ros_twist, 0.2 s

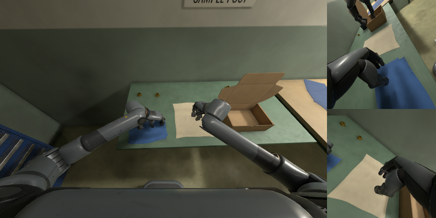R 497 -195 156, 1 2 -100, 100 1 1, 36, tips 17 21 123, 26 73 124, 6 73 125, -15 74 120. L 479 43 71, 0 0 -100, -35 94 0, 40, tips 17 -19 123, 26 -75 125, 6 -75 125, -15 -76 121. Base. Head 0 52. Camera 125 0 691, 61 0 -79, 0 -100 0

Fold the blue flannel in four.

right_twist: {linear: {x: 0.000, y: 0.000, z: 0.000}, angular: {x: 0.00, y: 0.00, z: 0.00}}
right_gripper: {position: 0.036}
right_thumb: {thumb_x: 0.000, thumb_y: 0.000, thumb_z: 0.000}
right_index: {index_x: 0.000, index_y: 0.000, index_z: 0.000}
right_middle: {middle_x: 0.000, middle_y: 0.000, middle_z: 0.000}
right_ring: {ring_x: 0.000, ring_y: 0.000, ring_z: 0.000}
left_twist: {linear: {x: 0.009, y: -0.051, z: -0.010}, angular: {x: 0.01, y: 0.00, z: -0.37}}
left_gripper: {position: 0.040}
left_thumb: {thumb_x: 0.000, thumb_y: 0.000, thumb_z: 0.000}
left_index: {index_x: 0.000, index_y: 0.000, index_z: 0.000}
left_middle: {middle_x: 0.000, middle_y: 0.000, middle_z: 0.000}
left_ring: {ring_x: 0.000, ring_y: 0.000, ring_z: 0.000}
cmd_vel: {linear: {x: 0.000, y: 0.000}, angular: {z: 0.00}}
head: {pan: 0.00, tilt: 0.00}
